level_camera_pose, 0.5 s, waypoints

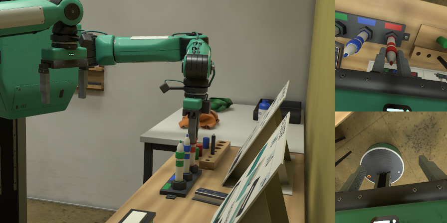R -250 197 1196, 0 100 0, -59 0 -81, 110. L 87 335 1375, 0 100 1, 26 0 97, 23. Base. Camera 453, 1 19 98, 100 -4 0
R438549549500600500441500419110 L522584594500600501526500597023 B500500500

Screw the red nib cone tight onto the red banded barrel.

L522584594500600500563500578033
